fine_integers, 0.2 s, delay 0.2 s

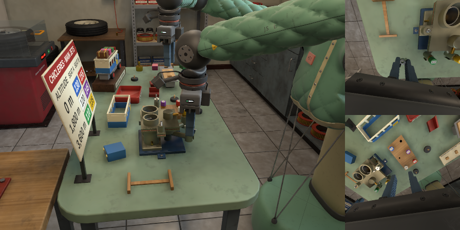R 757 91 216, -1 0 -100, -40 -92 0, 32. L 733 396 124, 0 0 -100, -25 -97 0, 15. Base. Camera 854 1017 496, -10 -88 -46, -99 11 1
75669,9134,21630,30742,-6344,-117,3190,73307,39595,12440,31143,-4026,56,1465,0,0,0

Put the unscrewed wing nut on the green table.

78050,13382,20093,29427,-10991,7,3190,70187,42102,4754,31386,-668,-5,0,2,-1,-4
